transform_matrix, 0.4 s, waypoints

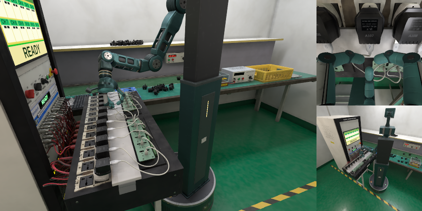R 88 433 180, -7 -18 -98, 63 -77 9, 22, tips 0 -19 137, 17 10 136, -17 10 137. Base. Camera -684 745 540, 72 -56 -41, -62 -79 -2
matrix: 0.769 0.635 -0.075 0.088 0.616 -0.767 -0.181 0.433 -0.172 0.093 -0.981 0.180; gripper: 0.022; thumb: 0.000 -0.019 0.137; index: 0.017 0.010 0.136; middle: -0.017 0.010 0.137
base: 0.000 0.000 0.000

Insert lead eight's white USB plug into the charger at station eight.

matrix: 0.769 0.635 -0.073 0.087 0.614 -0.766 -0.193 0.431 -0.179 0.104 -0.978 0.160; middle: -0.017 0.010 0.136
